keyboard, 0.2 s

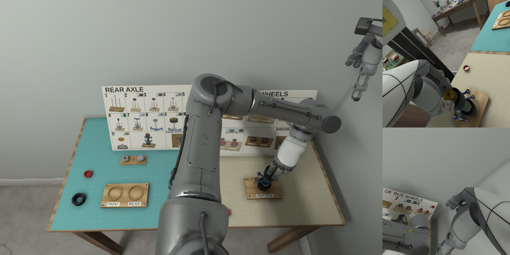R 373 354 410, 0 100 0, 40 0 92, 104, tips 9 -10 133, 25 112 135, 7 113 135, -11 113 131. L 290 734 368, 0 100 1, 52 0 85, 21, tips 16 -33 134, 27 -71 136, 6 -69 135, -11 -47 60. Base. Camera 908, -1 80 60, 100 1 0

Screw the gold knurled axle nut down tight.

L> a1 q23 z4 thumb -1 4 0 index 0 -4 -1 middle 0 -4 -1
